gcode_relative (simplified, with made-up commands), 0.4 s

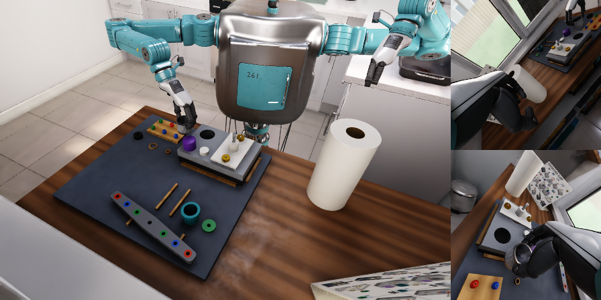R 397 -246 131, 0 -1 -100, 66 75 -1, 45, tips 15 17 124, 24 76 125, 6 77 125. L 330 298 280, -1 0 -100, -87 50 1, 12, tips 17 -27 106, 18 -66 108, 7 -43 74. Base. Camera 1066 -28 650, -72 -9 -68, -14 99 2

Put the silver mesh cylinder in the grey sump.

T1 G91 G1 X-10.4 Y63.5 Z-3.0 A0.4 B-0.2 C9.1 S29.9
T2 G91 G1 X0.0 Y0.0 Z0.0 A0.0 B0.0 C0.0 S12.8
